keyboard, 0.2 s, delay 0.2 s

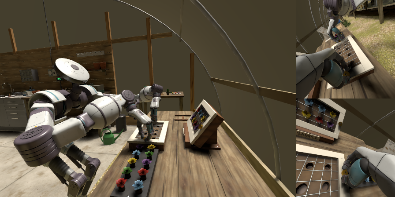R -40 362 756, 0 100 1, 77 1 -64, 17, tips 20 40 152, 33 77 154, 9 76 154. L 31 360 1072, 1 100 -1, 13 1 99, 15, tips 22 -41 152, 33 -76 154, 8 -76 154. Base. Camera 445, -1 18 98, 100 6 0

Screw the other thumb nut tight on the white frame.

R> x16 L> f1 s1 x15 thumb 0 3 1 index 0 -2 1 middle 0 -1 1
